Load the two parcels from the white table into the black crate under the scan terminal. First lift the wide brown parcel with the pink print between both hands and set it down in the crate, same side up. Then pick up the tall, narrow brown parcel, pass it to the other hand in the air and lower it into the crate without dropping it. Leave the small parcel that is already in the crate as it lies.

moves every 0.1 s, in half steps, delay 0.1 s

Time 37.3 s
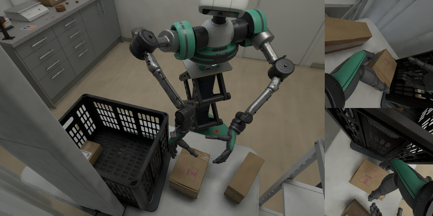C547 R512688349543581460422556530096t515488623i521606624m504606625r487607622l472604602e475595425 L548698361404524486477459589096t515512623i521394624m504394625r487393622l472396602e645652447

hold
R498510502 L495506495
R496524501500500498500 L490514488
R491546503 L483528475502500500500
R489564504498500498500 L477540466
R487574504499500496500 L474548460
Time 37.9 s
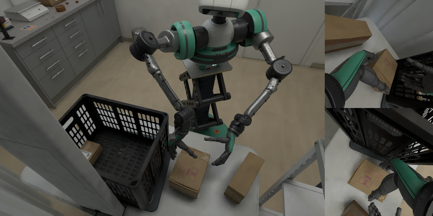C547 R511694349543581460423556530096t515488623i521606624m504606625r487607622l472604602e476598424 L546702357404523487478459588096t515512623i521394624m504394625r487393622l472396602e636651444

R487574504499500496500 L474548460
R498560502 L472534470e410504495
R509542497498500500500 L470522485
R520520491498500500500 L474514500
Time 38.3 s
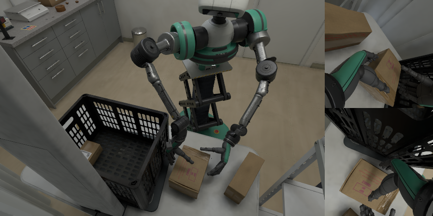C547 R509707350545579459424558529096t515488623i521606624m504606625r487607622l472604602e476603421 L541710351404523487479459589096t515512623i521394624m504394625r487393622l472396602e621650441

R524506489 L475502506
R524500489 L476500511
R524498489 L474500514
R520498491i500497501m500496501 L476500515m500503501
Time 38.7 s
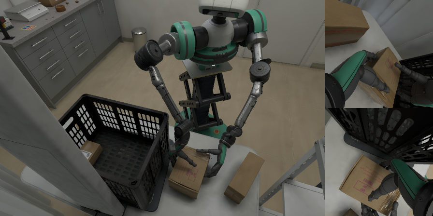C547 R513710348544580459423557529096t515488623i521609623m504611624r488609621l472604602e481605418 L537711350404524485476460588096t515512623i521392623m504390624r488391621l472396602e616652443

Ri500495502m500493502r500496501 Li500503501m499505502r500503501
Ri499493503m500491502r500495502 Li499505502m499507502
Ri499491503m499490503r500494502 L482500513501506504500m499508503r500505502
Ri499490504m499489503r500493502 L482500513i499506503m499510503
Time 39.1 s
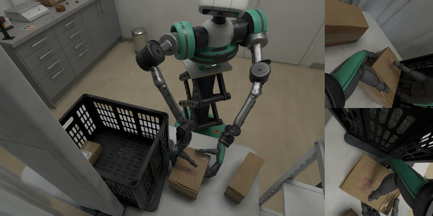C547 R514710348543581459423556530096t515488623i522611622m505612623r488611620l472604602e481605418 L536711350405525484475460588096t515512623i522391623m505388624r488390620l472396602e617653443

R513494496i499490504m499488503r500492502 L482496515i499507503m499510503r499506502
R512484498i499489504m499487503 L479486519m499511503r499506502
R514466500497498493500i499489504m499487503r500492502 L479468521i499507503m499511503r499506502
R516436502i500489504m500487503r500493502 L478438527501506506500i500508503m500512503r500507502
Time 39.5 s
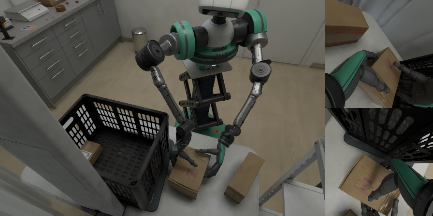C547 R513709348543581460423556530096t515488623i521608623m504610625r487608621l472604602e480603419 L536711350405526484474460588096t515512623i520391623m503389624r487391621l472396602e620652442

R517410507i500489504m500486502r500493502 L479410531499504506500m500513503
R521390509497496495500 L482388536i501508503m501514502r501507501e567480496
R525380510i500489504m500486502r500493502 L484378536499506506500i501508503m501514502e559466495
R525376510497496493500m500486502 L484374536i501509503m501514502r502506501e550452491
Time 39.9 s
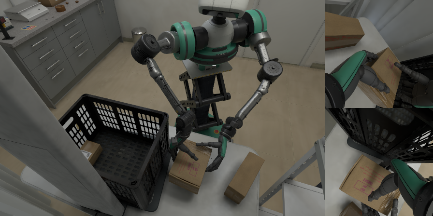C547 R514695350544581460422556529096t515488623i521607624m504608625r487607621l472604602e476597424 L537697352405526481472460587096t515512623i520393624m503391625r486393622l472396602e630651442

R525376510497496493500i499489503 L482374536499508506500e542442490
R523376510497494493500m500486502 L482376536501506506500m501514502
R525376510m500485502 L482374536i501508503
R525374512495496493500 L483372534499508506500
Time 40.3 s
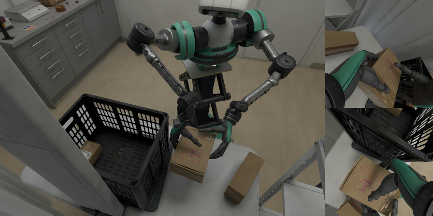C547 R516668353545581462422556527096t515488623i521607624m504608625r487607621l472604602e471588433 L539670356406526478469460586096t515512623i521394624m504392625r487394621l472396602e643638441

R524376514 L482374536499508506500m501514503
R525376512497496493500m500484502 L482376536m501515503
R518378513497494495500 L476378539501508506500e507430497
R503380519i500488504r500493502 L463380543499508504500r501504502e496430497
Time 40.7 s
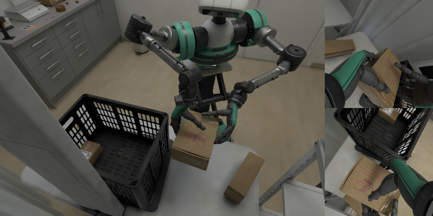C547 R518644356546581463421556525096t515488623i521607624m504608625r487607621l472604602e471582439 L541647360406525476467460586096t515512623i521394624m504392625r488394621l472396602e647625441

R480394527497496493500m500483502 L440394552499508504500e477432494
R450418535497496493500 L409418557499508504500m500515502e451448489
R425446539497494493500i499487504 L386446562499508504500m500516502
R411472537m500482502 L371472562501508506500
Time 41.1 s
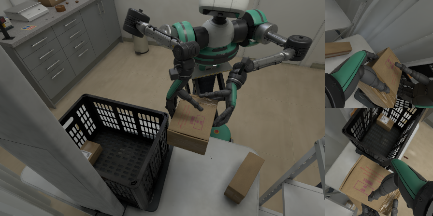C547 R512627361546581463421556524096t515488623i521607624m504608625r487607622l472604602e466581445 L535629365407526474466460585096t515512623i521394624m504392625r488394622l472396602e643615440

R410490535 L372486560501508506500e411476489
R414498536497498493500 L374496558499508506500r500503500e408472494
R420502536497496493500m500482502 L380498559m500516502
R428508534 L388506556499508504500
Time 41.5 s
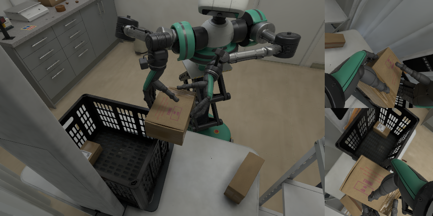C547 R488624370547580464420557522096t515488623i521606624m504607625r487607622l472604602e451596457 L511626374407525472464460584096t515512623i521394624m504393625r488394622l472396602e623609438

R446516524e467580515 L406510547i500508502
R474522512e480558509 L434516535501510506500m500517502r500502501
R499522504m500482501e489538504 L460516526
L474508522m501517502
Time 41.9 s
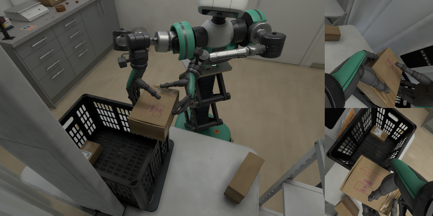C547 R476627374548580464420557521096t515488623i521605624m504607625r487607622l472604602e446608459 L499630379408526471462460584096t515512623i521395624m504393625r487394622l472396602e614611438

Rm499481501 Lr501502500
L477496521
R514500500497498493500 Lr501501500
Ri500489503m500481502
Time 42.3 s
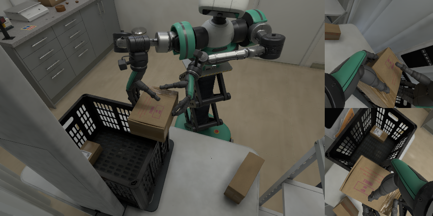C547 R476628374547581465420556521096t515488623i521605624m504607625r487606622l472604602e446608459 L499631379408525471462460583096t515512623i521395624m504393625r488394622l472396602e614611438

hold
Rr501494501
Rr501495501 L477496519m501518502
R514504498i499490503 L477500519499512504500i500507502
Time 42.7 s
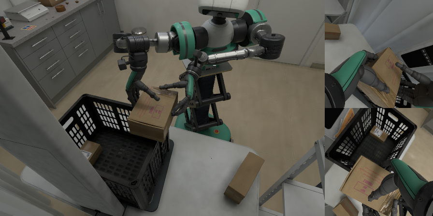C547 R476628374547581465420556521096t515488623i521604625m504606625r488606622l472604602e446609459 L499631379408525471462460583096t515512623i521395624m504393625r488394622l472396602e614611438

R514512500496500489500 L475506518498514502500i501506501r500501500
R514522498494500487500i499491503e496598473 L475514517496516499500
R514528498492500487500e502608470 L476520515494516499500i501505501r500500501e494504501
R512530498494502489500r500496502e505580482 L475520517496514499500e492514499
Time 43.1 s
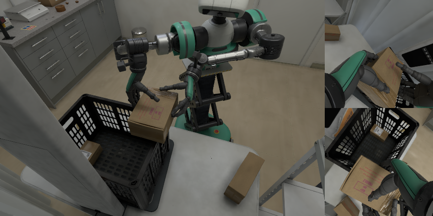C547 R476631374549579463422559520096t515488623i521605624m504607625r488606622l472604602e445617457 L499633379408527472463462585096t515512623i521395624m504393625r488394621l472396602e613611438

R512526500495502491500 L477520519i500504501e490522497
R510512500 L486510514e500514498
R504508499i499493502r499497501e499514504 L493506505i499503500r499500499
R494504501r499498500e496510512 L505502497i499502500
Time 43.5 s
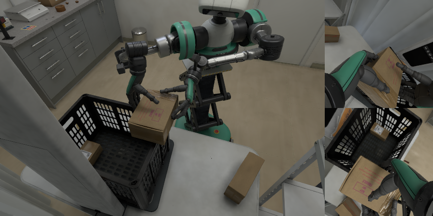C547 R475634375550577461422560520096t515488623i521602626m504603626r488604623l472604602e446627455 L499636378408528473464465586096t515512623i522396625m505396626r488394622l472396602e614613438

R485500504i499496501m499486501e496510512 L513500494i499500499m499515502
R481496505i499499500m499490501r500503499e496504512 L517494492i499496498r500499500
R480492509i499503499m500495500r500504499e493500517 L521490495i499494498m499507501
R486492510i500509497m500501500 L516490498i500494498m499501500
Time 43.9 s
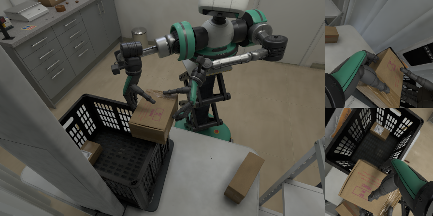C547 R471634376552576461424562520090t515488623i520595627m503591627r487605622l472604602e445628457 L503635376407527476467464587093t515512623i521399626m504409628r487393622l472396602e618613437

Ri501510497m500511499 L510496500m500490499
Ri501509497m500513499 Lm500486498
Rm501511499 Lm500487498
Rt500501501i500502500m501501499r500499500l500499501
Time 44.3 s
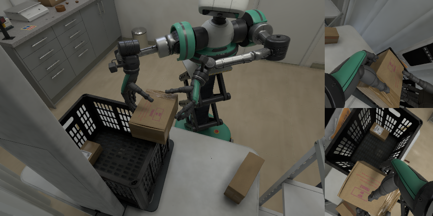C547 R471633376552576461424562520096t515488623i521601626m504604626r487606622l472604602e445628458 L504635376407527477468463587096t515512623i521397625m504397626r487393622l472396602e620613437

R498500502500496500500t500507501i500496499m500492499r500493500l500495503 L504498501
R495500505498492500500t500512502i500491500m500490500r500489500l500492504 L510496501
R489502508496484499500t500514501i500489500m500488500r500489500l500492504e498518512 L518494499502500498500
R484506514494476499500i500488500m500488500r500489500l500492504e497524518 L529490498505500497500
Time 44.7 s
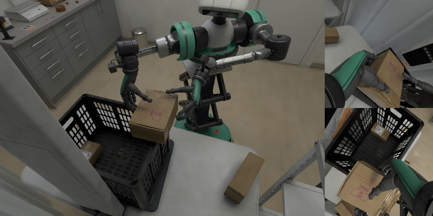C547 R470633377554575462424563516085t515495624i521595625m504596626r487598622l472598605e445629458 L505635377407527477468463587096t515512623i521397625m504394625r487393622l472396602e620613437

R477508519492470499500t500506500i500489500m500489500r500489500l500493503e499534520 L541486498507498497500
R474510522492466499500i500491500m500494500r500489500l501491502e499538522 L551486500507498495500
R472506522492462499500t500501498m500495500r500495500 L561480497507498495500
R472508522492460499500t500507499m500496500r500495500l500495500 L569478496509498493500
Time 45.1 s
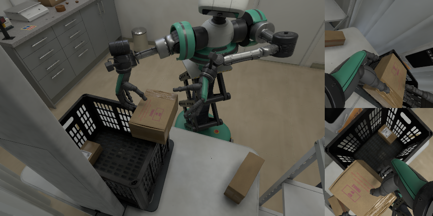C547 R465635381562573471423564496064t515504625i521582626m504584626r487585622l473588609e445635462 L514632376408531477466460585096t515512623i521397625m504394625r487393622l472396602e627610438

R474506522490460500500t500501500m500499500l500496500 L573474497509498493500
R476510523490460500500t500511500i500493499m500496499e501520522 L573478497509500491500
R479512521493462503500t500503500i500499500m500499500e496502528 L573480497511500492500
R479512519495462505500t500504500e494494525 L573478497513498492500
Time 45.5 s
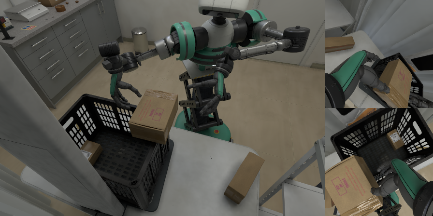C547 R460637386569571485429563470053t515511625i521578625m504580625r487581622l473583609e445641466 L529628376410536478463456582096t515512623i521397625m504394625r487393622l472396602e638606440

R483514518495460507500t500501500e495494521 L573482497516496490500
R489514517497460508500e495494518 L574484495518496487500
R494514513498462512500 L570486494518496487500
R496516512498464516500 L565488496520496485500
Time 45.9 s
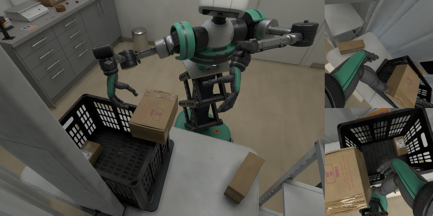C547 R457640390566575504438558448052t515513625i521580626m504581626r487581622l473583609e444640471 L546625375414546481456449574096t515512623i521397625m504394625r487393622l472396602e649602445

R500518510499464518500 L561492497520496485500
R504520511501466520500 L557492494520496485500
R509520509501466520500 L553496496520496485500
R511522508501466522500 L551496496520496485500
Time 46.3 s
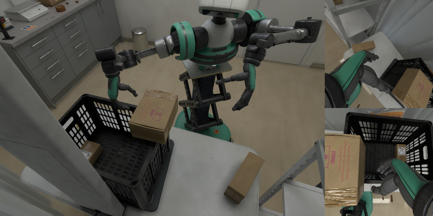C547 R457645393553583519446550433052t515513625i521580626m504581626r487581622l473583609e444640471 L558624375419557486449444565096t515512623i521397625m504394625r487393622l472396602e651600447

R511522508501466522500 L551496496520496485500
R511520510501468522500 L551496496520496485500
R511520510501468522500 L551496496520496485500
R511522508501468522500 L549498495520496485500
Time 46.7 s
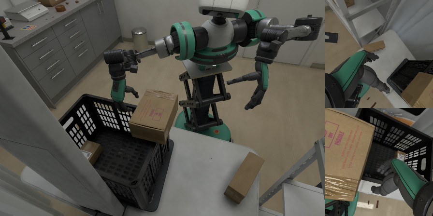C547 R458649395533590529456542421052t515513625i521580626m504581626r487581622l473583609e444640472 L569623374426567493441440555096t515512623i521397625m504394625r487393622l472396602e650598447

R509526507501468522500 L547498497520496487500
R509532507501470520500 L541498498518496489500
R507540507502478514500 L535496497514496490500
R503548505e501510522 L527498498511498492500
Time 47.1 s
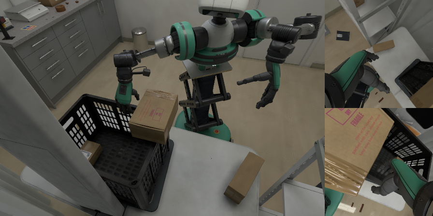C547 R459656397514593535467538413052t515513625i521580626m504581626r487581622l473583609e444642474 L578623374432573500435439545096t515512623i521397625m504394625r487393622l472396602e648596447

R502546502500496502500 L518498499507498493500
R500536500 L512500500505500495500
R500520500
hold
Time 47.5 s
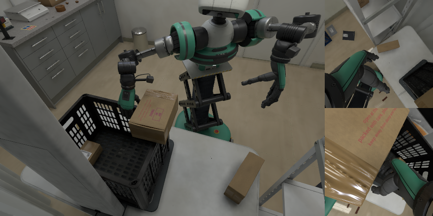C547 R459663397513593535468537413052t515513625i521580626m504581626r487581622l473583609e444643477 L581623374434575503432440542096t515512623i521397625m504394625r487393622l472396602e647596447

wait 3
Rt500502500i500498500m500498500r500498500l499499500
Rt500505500i500495500m500495500r500495500l499495500
Rm500495500r500495500
Rt500505500i500494500m500495500r500495500l500495500
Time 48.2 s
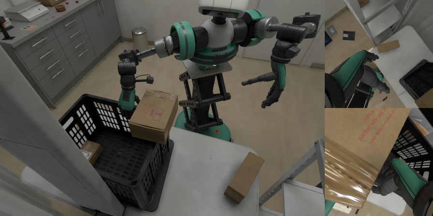C547 R459664397513593535468537413046t515516625i521577626m504577626r487578622l472580609e444644477 L581623374434575503432440542096t515512623i521397625m504394625r487393622l472396602e647596447

Rt500504500i500494500m500495500r500494500l500495500
Rt500504500i500494500m500495500r500494500l500495500
Rt499504500i501494500m500495500r500494500l500495500
Rt499505500i501494500m500495500r500494500l500495500
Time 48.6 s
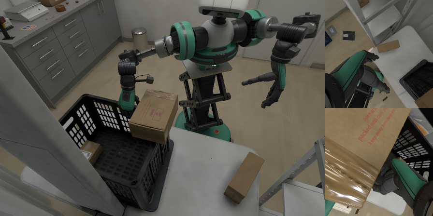C547 R459664397513593535468537413035t516521625i521570626m504571626r488571622l472574609e444644477 L581623374434575503432440542096t515512623i521397625m504394625r487393622l472396602e647596447

Rt500505500i500494500m500495500r500494500l500495500
Rt500505500i500494500m500495500r500494500l500495500
Rt500506500i500494500m500494500r500494499l500495500
Rt500506500i500494500m500494500r500494499l500495500
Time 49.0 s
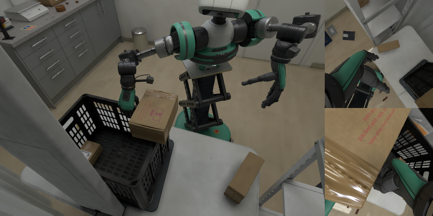C547 R459664397513593535468537413023t515526625i521563626m504565626r488564622l472568609e444644477 L581623374434575503432440542096t515512623i521397625m504394625r487393622l472396602e647596447

Rt500506500i500494500m500494500r500494500l500495500
Rt500500499i500494500m500494500l500495500
Ri500498499m500494499r500495500l500495500
Rm500494499r500494500l500495500
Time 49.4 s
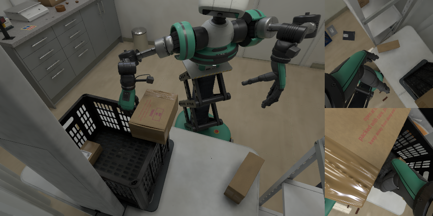C547 R459664397513593535468537413015t515528625i521558627m504558626r488558622l472562609e444644477 L581623374434575503432440542096t515512623i521397625m504394625r487393622l472396602e647596447

Rt501514497i499493498m500498499r500494500l500492500
Rt502527492i499487496m500497498r500497499
Rt504537485i499482493m500494496r501495498
R504500501500490500500i499482492r501493497
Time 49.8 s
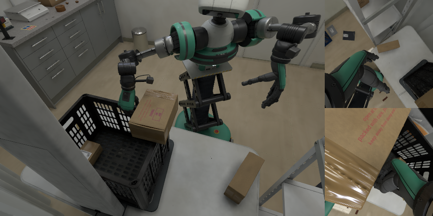C547 R459664397513593535468537413012t515529624i521556626m504557625r487555623l472554609e444644477 L581623374434575503432440542096t515512623i521397625m504394625r487393622l472396602e647596447

R510500500500478500500t504534486m501492496r501493497
R520500501502470500500
R532500503502468498500t502533486i496480491m501493497
R544500505502466498500
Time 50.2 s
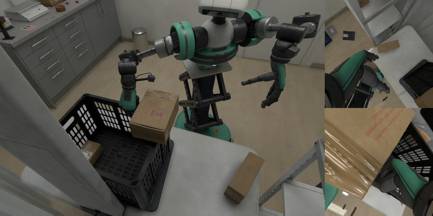C547 R461664397507593536482536409011t518530624i523558626m505556625r488552621l472553609e444644477 L580623374434575503432440542096t515512623i521397625m504394625r487393622l472396602e647596447

R551500508504468501500t499532486i498478490r500499500
R557500509504478501500
R561502509t500531487i502477491m500494497r500499500
R561502509t493532487i497478491m500498499
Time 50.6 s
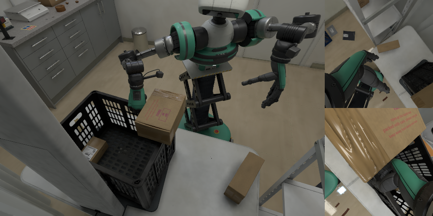C547 R472663399500593536498536407010t523531624i524559627m505552623r488550621l472553609e444643476 L581623374434575503432440542096t515512623i521397625m504394625r487393622l472396602e647596447

R561502509t490533486m500501500e496482489
R561502509505500497500m500498499r500499500
R562502507t493530487i498476490m500493496
R562502507
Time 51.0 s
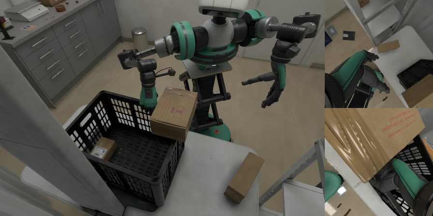C547 R484663401500593536497536407011t519532624i519560627m504555624r488548620l472553609e444640473 L581623374434575503432440542096t515512623i521397625m504394625r487393622l472396602e647595447

R561502509t494530488i500477491m501492496r500499500
R561502509503500496500
R561502509t491531487m501494497
R562502507t489532486i495479491m500496498r500501500
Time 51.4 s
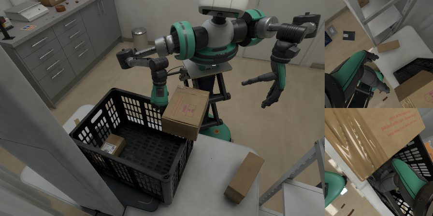C547 R494663402500593536496536407010t522530624i525559627m505552623r488547620l472553609e443637469 L581623374434575503432440542096t515512623i521397625m504394625r487393622l472396602e647595447

R564502508505498497500
R564502508505502497500
R564500508t490532487i495479491m500493497r500499500
R561502509503504494500
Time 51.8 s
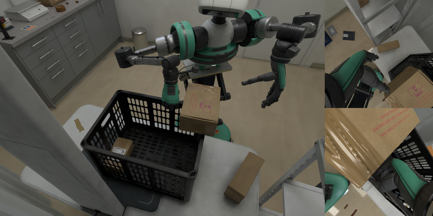C547 R507663404500593536495536407011t520530624i524559627m504554623r488549620l472553609e444630462 L581623374434575503432440542096t515512623i521397625m504394625r487393622l472396602e647595447

R561500509503506494500t491531487i498478491m501491496r501497499
R561500509503506496500m502489494 L500498500
R560498507503506496500t495530487i504478490
R557496509503506496500
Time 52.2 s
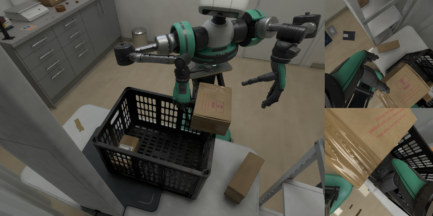C547 R519664406502593536492536407011t515531624i516558626m504556624r488550621l472553609e446620454 L581623374434575503432440542096t515512623i521397625m504394625r487393622l472396602e647595447

R555496508503506496500
R549496507503504496500e526462463
R540494506503504496500e525472469
R526494504502504498500t493530487i501478491
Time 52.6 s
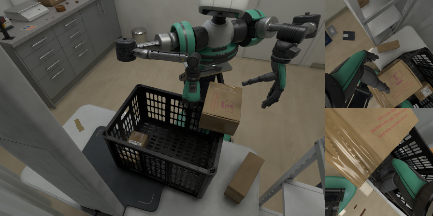C547 R531664407504593536488536408012t516531624i519558626m505556624r488549621l472553609e453609444 L581623374434575503432440542096t515512623i521397625m504394625r487393622l472396602e647596447

R516494502503504496500
R508496501503504496500
hold
hold
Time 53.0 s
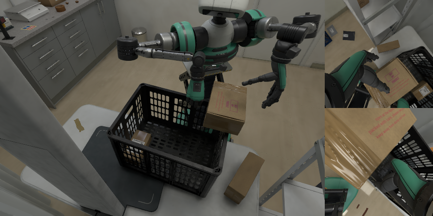C547 R534664408505593536485536408011t515531624i516558626m505556624r488550621l472553609e454607442 L581623374434575503432440542096t515512623i521397625m504394625r487393622l472396602e647595447

hold
hold
Rt493530487i503478490m500488493
R502492502
Rt493530488i501479491
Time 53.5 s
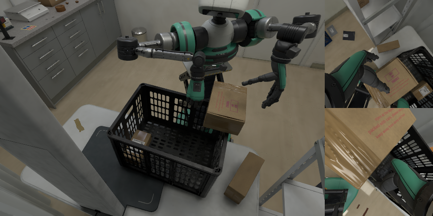C547 R534664408505593536485536408011t517530624i524558626m504555623r488549621l472553609e454607442 L581623374434575503432440542096t515512623i521397625m504394625r487393622l472396602e647595447

Rt490531487i496483494
hold
Rt493532487i501481492m501490495r501495498
Rt497522493i500486495m501493497r500497498
